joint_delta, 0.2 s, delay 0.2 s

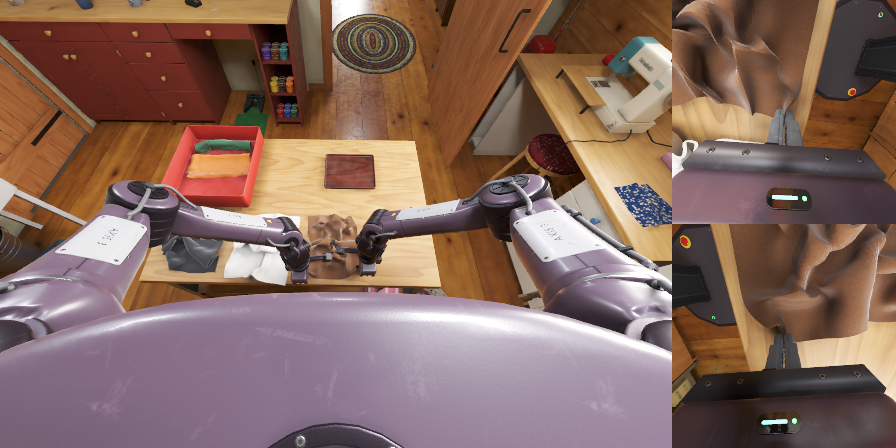R joints 60 18 -123 75 -43 -17 58, 356 -98 13, 2 0 -100, 100 0 2, 2. L joints 59 22 -122 80 -42 -22 57, 334 111 14, 2 0 -100, -100 -1 -2, 3. Torso joints 944. Base. Head 0 63. Camera 93 0 839, 47 0 -89, 0 -100 0

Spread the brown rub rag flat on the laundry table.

R499497501492501505497501 L499497501492501503497501 E500500
